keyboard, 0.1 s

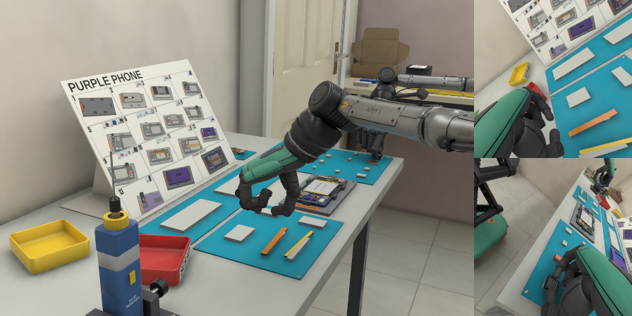R 383 405 1239, 0 100 0, -48 0 -88, 9, tips 17 29 106, 18 62 108, 7 43 69, -10 41 62, -21 40 55. L 50 337 714, 0 100 0, 94 0 -35, 6, tips 18 -32 106, 18 -62 108, 7 -44 74, -10 -40 66, -21 -39 60. Base. Camera 1263, 0 31 95, 100 -1 0

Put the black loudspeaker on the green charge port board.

R> a5 r6 s4 x3
